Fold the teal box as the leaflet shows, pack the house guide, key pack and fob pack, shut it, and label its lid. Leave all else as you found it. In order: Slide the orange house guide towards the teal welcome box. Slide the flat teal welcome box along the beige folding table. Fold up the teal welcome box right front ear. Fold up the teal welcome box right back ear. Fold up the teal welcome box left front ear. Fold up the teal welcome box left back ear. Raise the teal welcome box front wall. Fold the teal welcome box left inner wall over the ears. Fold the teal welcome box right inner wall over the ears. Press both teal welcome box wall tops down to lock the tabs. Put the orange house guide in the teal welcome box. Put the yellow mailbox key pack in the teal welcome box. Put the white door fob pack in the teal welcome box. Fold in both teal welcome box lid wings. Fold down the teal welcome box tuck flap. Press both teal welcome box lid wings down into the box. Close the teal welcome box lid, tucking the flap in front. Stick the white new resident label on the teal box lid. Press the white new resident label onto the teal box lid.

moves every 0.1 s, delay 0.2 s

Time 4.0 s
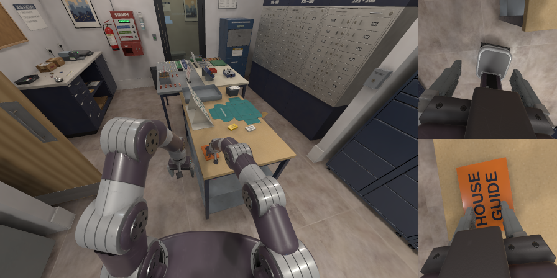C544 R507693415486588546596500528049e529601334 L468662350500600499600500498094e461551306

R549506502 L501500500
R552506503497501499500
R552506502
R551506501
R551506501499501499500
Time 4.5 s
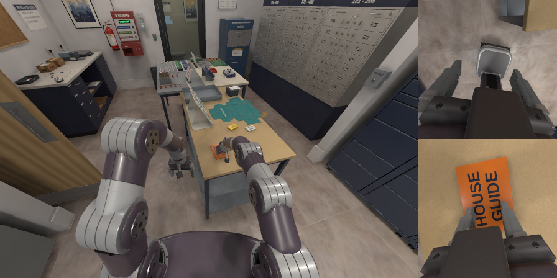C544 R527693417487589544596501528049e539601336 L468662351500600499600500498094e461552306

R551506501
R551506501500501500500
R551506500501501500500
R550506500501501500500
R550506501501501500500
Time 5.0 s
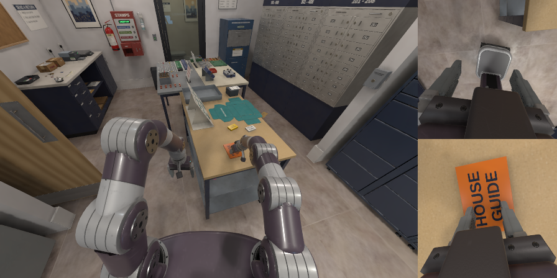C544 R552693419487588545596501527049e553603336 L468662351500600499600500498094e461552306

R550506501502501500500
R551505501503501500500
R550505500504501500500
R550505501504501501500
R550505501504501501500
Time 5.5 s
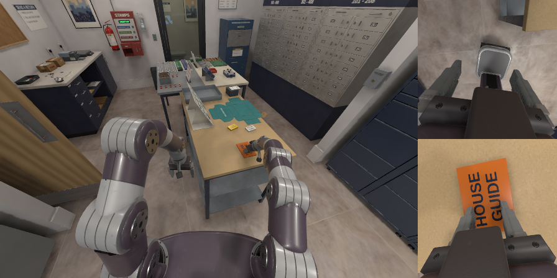C544 R577693420486586549596501526049e568608335 L468662351500600499600500498094e461552306

R550505501505501501500
R549505500506501501500
R546505500505501501500
R530505499503501500500
hold
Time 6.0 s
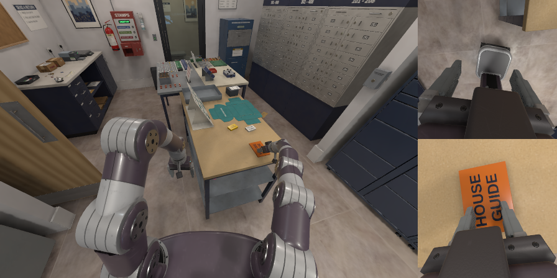C544 R602693421484580558597501525049e582619331 L468662351500600499600500498094e461552306

hold
hold
R500484498 L509500521505500500500
R497464497 L518500543510500500460
R483459490497503499500e489435499 L522500552512501500460e507509511
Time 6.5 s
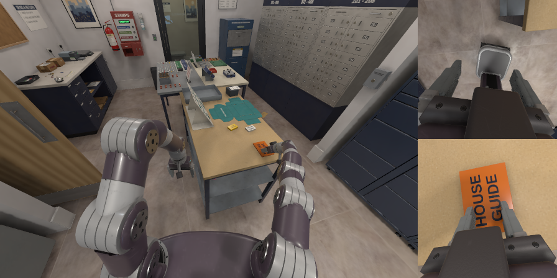C544 R607693421484579560597500525049e585625329 L468662351500600499600500498094e461552306

R465470477493506499460 L521500551513501499460e511516518
R456475469491508499460 L520500551513501499460
R454478469491508499460 L520500552514500499460
R455480470491507499483 L521500553514500500500
R456480471490507499500 L521500549513501500500
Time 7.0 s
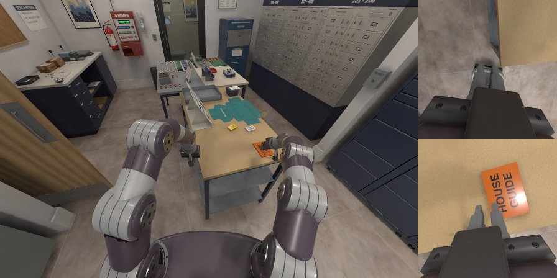C544 R593678412491584553599501515009e577596327 L480663378501598520600500497000e466560315

R456480471490508500500 L513499531509501499500
R455479470491508500500 L504498511
R455478470491507499500
R458479472491507499500 L499499498501500500500
R474487482494505499500
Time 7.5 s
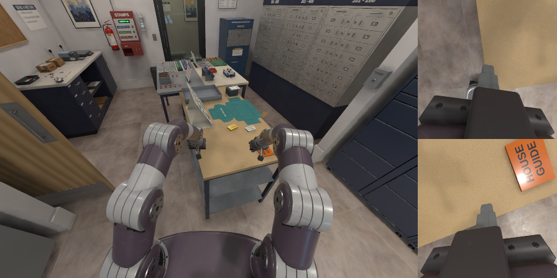C544 R570668397498591541600501501000e561573321 L486664394501594534600500496000e470567321

R490495493
hold
hold
hold
hold
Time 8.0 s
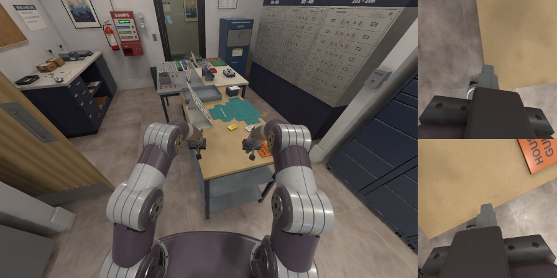C544 R561664392502594534600500496000e554566318 L487664395501594534600500496000e470568321

R499498498 L499498498
R499498497 L499498498
L499498498
hold
R499499499
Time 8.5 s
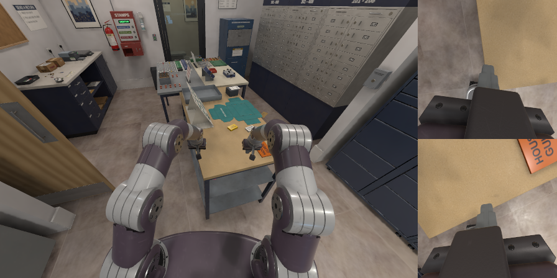C544 R561663392502594534600500496000e554566317 L486663394501594534600500496000e470567321

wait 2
B500497502
B500492504
B500487507
B500482510
B500477513
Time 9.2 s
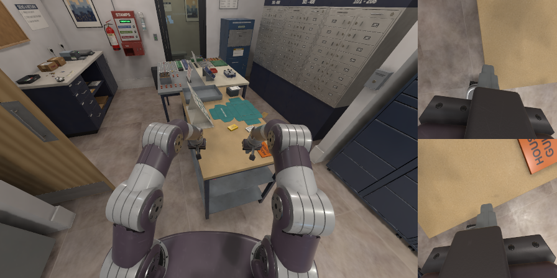C544 R562663392502594534600500496000e555566317 L487663394502594534600500496000e471567321

R501499499 B500472515
B501467517
B501462520
B501458522
B501454525
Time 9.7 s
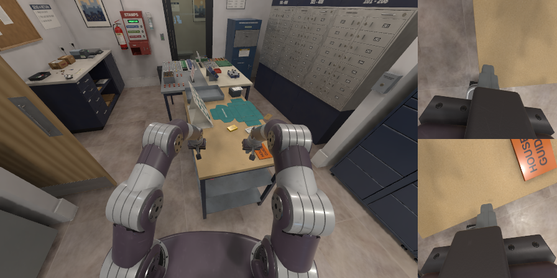C544 R561663392502594534600500496000e553566317 L487663394502594534600500496000e469567321

B501451527
B501447529
B501443530
B501439533
B502437534
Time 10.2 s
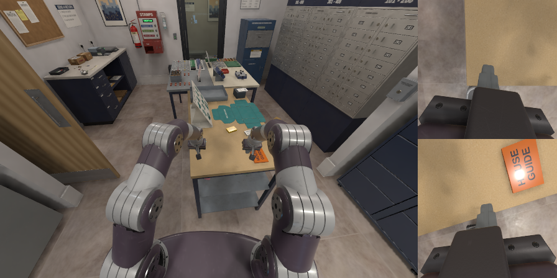C544 R561663392502594534600500496000e552566317 L487663394501594534600500496000e469567321

B502435535
B502431537
B502429539
B503427539
B503426540
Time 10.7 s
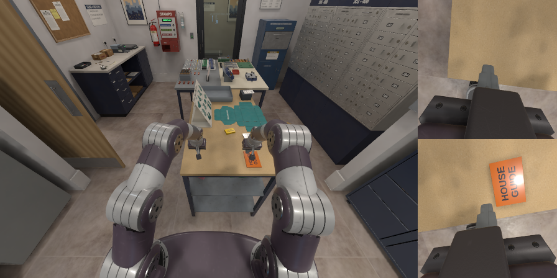C544 R561663392502594534600500496000e552566317 L487663394501594534600500496000e468567321

B503425541
B502424541
B502423541
B503423542
B503423542
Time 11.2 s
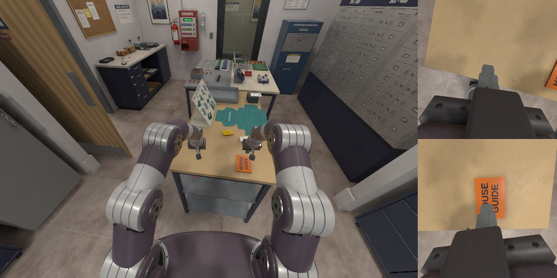C544 R561663392502594534600500496000e554566318 L486663394501594534600500496000e470567321

B503423541
B503424541
B503426540
B502427540
B502429539
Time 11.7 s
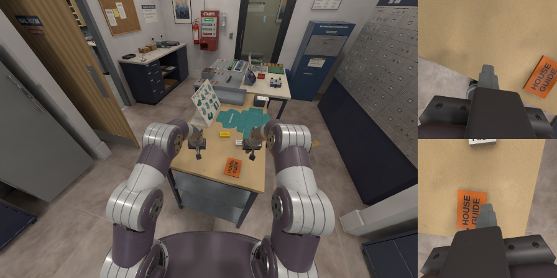C544 R561663392502594534600500496000e554566318 L486663395501594534600500496000e470567321

B502430538
B502433536
B502436535
B502440533
B501442531
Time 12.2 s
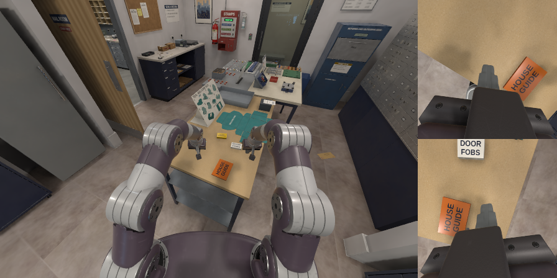C544 R561663392502594534600500496000e551566317 L486663395501594534600500496000e468567322

B501445529
B501449527
B501453525
B501458523
B501462521
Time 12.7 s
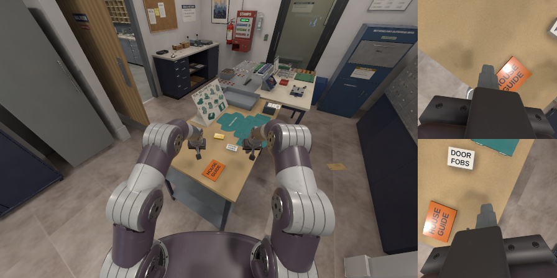C544 R561663392502594534600500496000e554566318 L486663394501594534600500496000e470567321

R498499499500500500500 B501466518
B500471516
B500476513
B500481510
R498498499 B500486508
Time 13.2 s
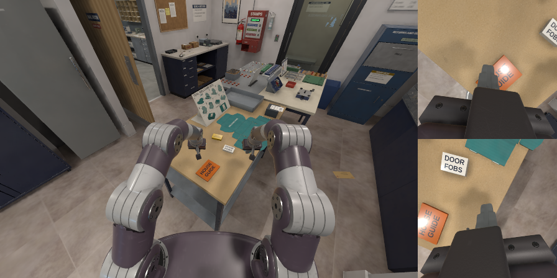C544 R561663391501594534600500496000e552566317 L486663394501594534600500496000e469567321

B500491505
B500495503
B500497501
B501495503
B502490506
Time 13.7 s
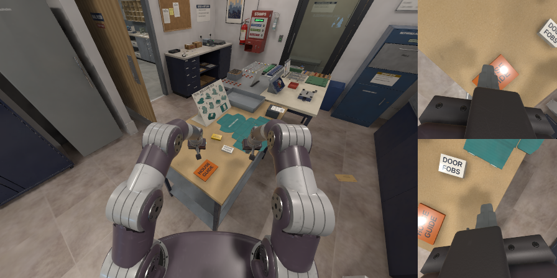C544 R561663392501594534600500496000e554566317 L486663394501594534600500496000e470567321

B502484509
B502479511
B503474514
B505469516
B505465519
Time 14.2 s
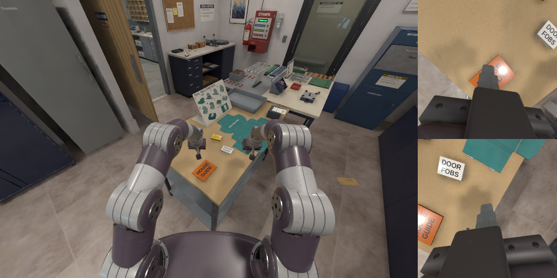C544 R561663392502594534600500496000e554566317 L487663394501594534600500496000e470567321

B506461521
B506457523
B507452526
B508448528
B509445530
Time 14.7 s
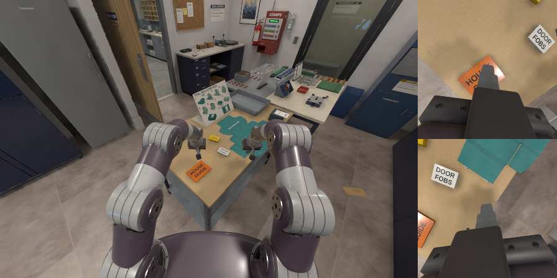C544 R561663392502594534600500496000e553566317 L487663394501594534600500496000e469567321

B509442531
B510439533
B510436535
B511433537
B511431537
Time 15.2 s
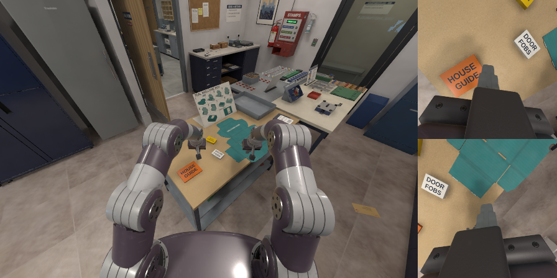C544 R561663392502594534600500496000e552566317 L487663395501594534600500496000e468567321

B511429538
B512427539
B512426541
B512425541
B512425541
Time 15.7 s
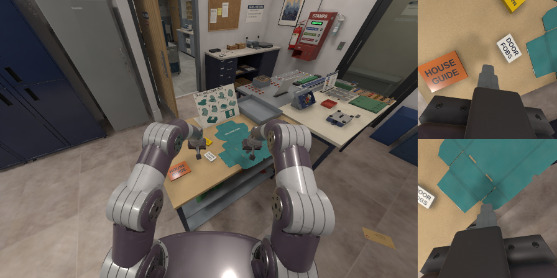C544 R561663392502594534600500496000e551566317 L487663395501594534600500496000e468567321

B513424541
B513424541
B513424541
B512425541
B512426540
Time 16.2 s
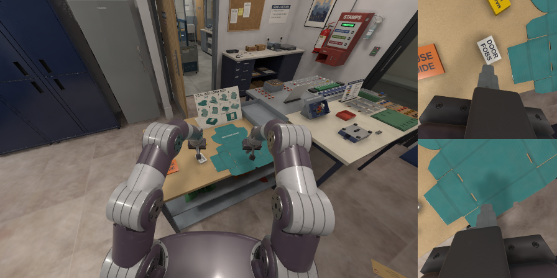C544 R561663392501594534600500496000e551566317 L486663395501594534600500496000e467567321

B512427539
B512428539
B511431538
B511433537
B510435535
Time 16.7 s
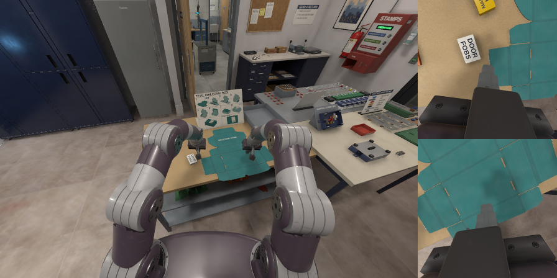C544 R561663392501594534600500496000e551566317 L486663394501594534600500496000e467567321

B510438533
B509441532
B509445530
B508448528
B507452526
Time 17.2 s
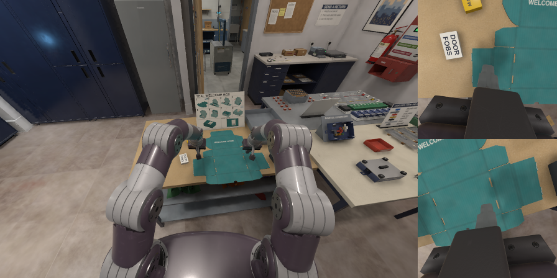C544 R561663392501594534600500496000e551566317 L486663394501594534600500496000e468567321

B506456524
B506460522
B506464519
B505469517
B503474514
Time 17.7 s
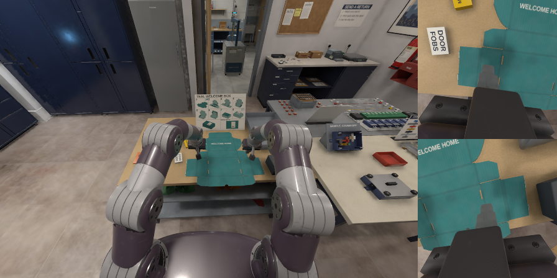C544 R561663392501594534600500496000e552566317 L486663394501594534600500496000e468567321

B503478512
B502483509
B502488506
B501494503
hold
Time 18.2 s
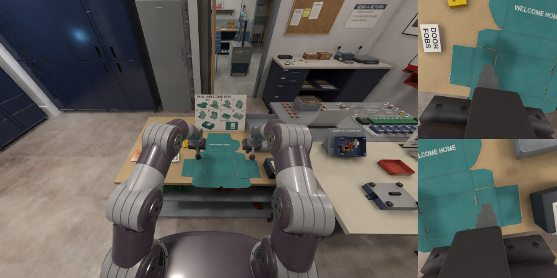C544 R561663392501594534600500496000e553566317 L486663394501594534600500496000e469567321

hold
hold
hold
hold
hold
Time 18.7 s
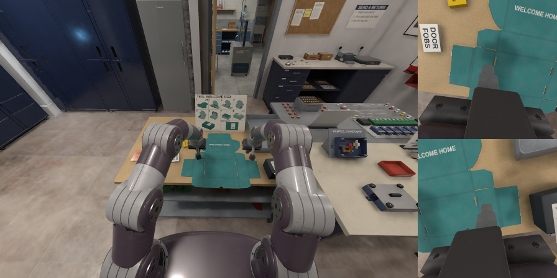C544 R561663392501594534600500496000e554566317 L487663394501594534600500496000e471567321

hold
hold
R497522496 L497522496
R495545494 L495546494
R495557494 L494558494
R495554494 L495556494
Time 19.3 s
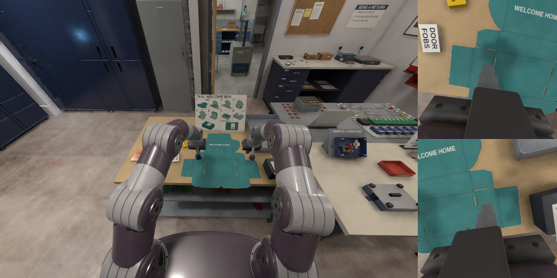C544 R561666392501594534600500496000e554567319 L486666394501594534600500496000e471569322

R496547494 L497548494
R498536496 L499537496
R499525497 L500525497
R500516499 L500516499
R500508499 L500508499
